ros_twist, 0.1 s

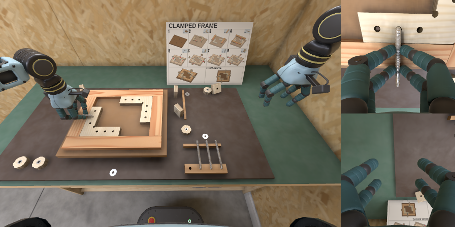R 447 -342 197, 0 0 -100, 0 100 0, 57, tips 19 -36 131, 19 36 131, -19 36 131, -19 -36 131. L 462 355 94, 0 0 -100, -100 -2 0, 4, tips 19 10 131, 19 -10 131, -19 -10 130, -19 10 131. Base. Head 0 52. Camera 129 0 529, 61 0 -79, 0 -100 0

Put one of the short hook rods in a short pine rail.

right_twist: {linear: {x: 0.000, y: 0.000, z: 0.000}, angular: {x: 0.00, y: 0.00, z: 0.00}}
right_gripper: {position: 0.057}
right_thumb: {thumb_x: 0.000, thumb_y: 0.000, thumb_z: 0.000}
right_index: {index_x: 0.000, index_y: 0.000, index_z: 0.000}
right_middle: {middle_x: 0.000, middle_y: 0.000, middle_z: 0.000}
right_ring: {ring_x: 0.000, ring_y: 0.000, ring_z: 0.000}
left_twist: {linear: {x: 0.000, y: 0.000, z: 0.000}, angular: {x: 0.00, y: 0.00, z: 0.00}}
left_gripper: {position: 0.009}
left_thumb: {thumb_x: 0.000, thumb_y: 0.025, thumb_z: 0.001}
left_index: {index_x: 0.000, index_y: -0.025, index_z: 0.001}
left_middle: {middle_x: 0.000, middle_y: -0.025, middle_z: 0.001}
left_ring: {ring_x: 0.000, ring_y: 0.025, ring_z: 0.001}
cmd_vel: {linear: {x: 0.000, y: 0.000}, angular: {z: 0.00}}
head: {pan: 0.00, tilt: 0.00}
